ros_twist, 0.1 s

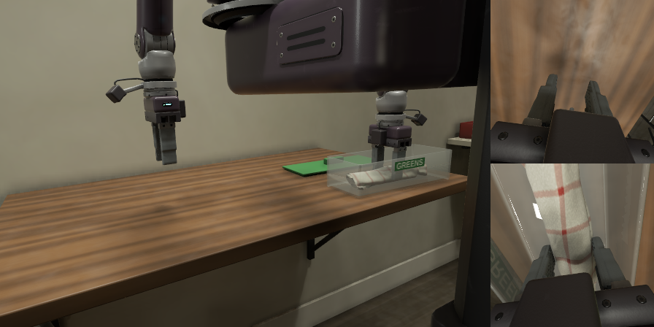R 310 -328 27, 1 -1 -100, 100 -7 1, 52. L 422 215 123, 0 0 -100, -100 -1 0, 40. Base. Camera -251 383 250, 86 -45 -22, -47 -88 -4

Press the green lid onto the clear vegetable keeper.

right_twist: {linear: {x: 0.000, y: 0.000, z: 0.000}, angular: {x: 0.00, y: 0.00, z: 0.00}}
right_gripper: {position: 0.052}
left_twist: {linear: {x: 0.000, y: 0.000, z: 0.000}, angular: {x: 0.00, y: 0.00, z: 0.00}}
left_gripper: {position: 0.040}
cmd_vel: {linear: {x: 0.000, y: 0.000}, angular: {z: 0.00}}
